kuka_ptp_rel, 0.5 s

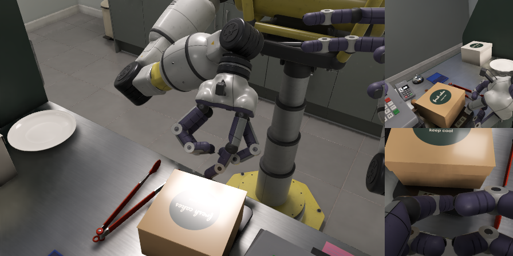R joints 58 14 -55 119 23 -108 146, 741 -23 79, 71 11 -69, 17 -99 1, 0, tips 0 -1 234, 29 19 174, -29 18 173, -29 -18 173. L joints 45 4 11 137 61 -99 80, 636 185 401, 64 -77 -7, -77 -63 -15, 202, tips 29 117 235, 29 -117 234, -29 -117 234, -29 117 234. Torso joints 585. Camera 1282 227 687, -68 -38 -63, -48 88 0

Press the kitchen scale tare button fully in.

R: PTP_REL {A1 -2.48, A2 3.55, A3 0.64, A4 -0.92, A5 2.97, A6 6.84, A7 -4.74}
R: SET_thumb({thumb_x -0.2, thumb_y 0.8, thumb_z 1.0})
R: SET_index({index_x 0.0, index_y -1.0, index_z -1.1})
